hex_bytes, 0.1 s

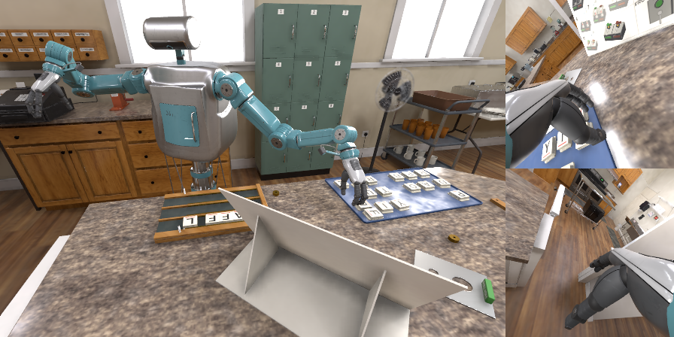R -767 228 893, 0 100 0, -36 0 -93, 96, tips 15 -12 123, 21 106 124, 4 106 125. L 342 486 678, 0 100 -2, -29 1 96, 50, tips 15 -14 125, 21 -79 125, 4 -79 126. Base. Camera 542, 0 48 88, 100 1 0

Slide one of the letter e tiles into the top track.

8008008008008008000008008008008008008008008008007357F48067F77FB87F7AE800800800800800800800800800800800800
